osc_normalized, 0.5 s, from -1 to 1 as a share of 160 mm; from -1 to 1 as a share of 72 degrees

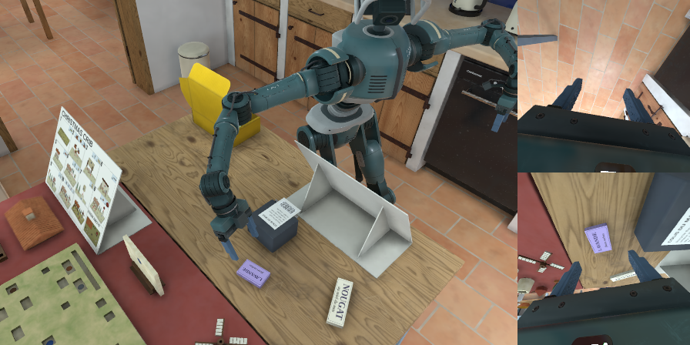R 325 -693 913, 39 17 -91, -41 91 0, 85. L 375 354 962, 8 0 -100, -27 96 -2, 75. Base. Camera 900 -1002 1816, -61 38 -69, 52 85 0

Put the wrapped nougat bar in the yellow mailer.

[0.151, 0.018, -0.394, 0.000, 0.000, 0.000, -0.55, 0.000, 0.000, 0.000, 0.000, 0.000, 0.000, -0.37, 0.000, 0.000, 0.000]
